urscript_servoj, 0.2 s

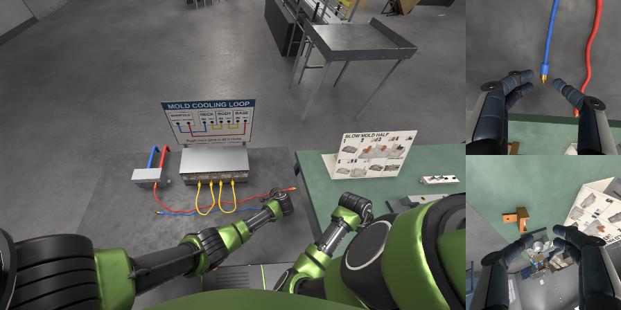R joints 48 -15 119 -37 -93 -41, 279 -568 209, 33 -58 -75, 94 11 34, 30, tips 0 -24 145, 12 23 147, -12 23 147. L joints -61 22 58 -36 -59 -105, 388 -246 66, -2 -10 -99, 100 -3 -2, 30, tips 0 24 145, 12 -23 146, -12 -23 147. Torso joints 822. Base. Camera 104 -8 977, 57 -3 -82, -6 -100 0
servoj([0.8331, -0.2620, 2.0819, -0.6444, -1.6217, -0.7070]) # right
rq_move(195) # right
set_thumb([0.000, -0.024, 0.145]) # right
set_index([0.012, 0.023, 0.147]) # right
set_middle([-0.012, 0.023, 0.147]) # right
servoj([-1.0708, 0.3755, 1.0142, -0.6284, -1.0281, -1.8298]) # left
rq_move(194) # left
set_thumb([0.000, 0.024, 0.145]) # left
set_index([0.012, -0.023, 0.146]) # left
set_middle([-0.012, -0.023, 0.147]) # left
set_torso([0.822])
set_base([0.000, 0.000, 0.0000])

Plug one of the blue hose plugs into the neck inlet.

servoj([0.8319, -0.2644, 2.0849, -0.6446, -1.6221, -0.7062]) # right
servoj([-1.0709, 0.3953, 0.9657, -0.6280, -1.0147, -1.8216]) # left
rq_move(193) # left
set_index([0.012, -0.023, 0.147]) # left
set_middle([-0.012, -0.023, 0.146]) # left
set_base([0.000, 0.000, -0.0003])
